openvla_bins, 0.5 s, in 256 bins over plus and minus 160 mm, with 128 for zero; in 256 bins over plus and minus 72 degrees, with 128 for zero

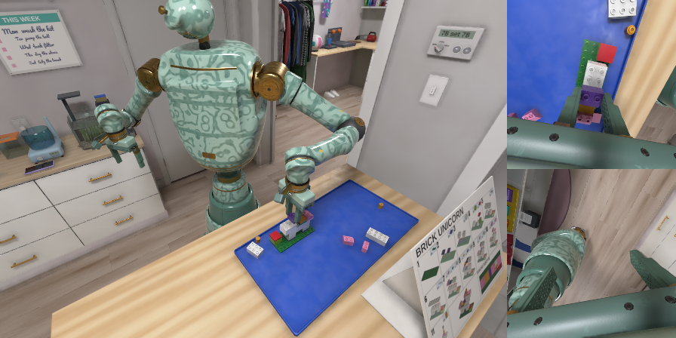R -520 -29 970, 4 79 62, -95 -17 27, 110. L 129 149 749, 2 81 59, -56 -48 68, 30. Base. Camera 686, -3 -80 -60

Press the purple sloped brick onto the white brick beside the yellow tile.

128 128 128 128 128 128 255 128 134 133 128 128 128 0 128 128 128
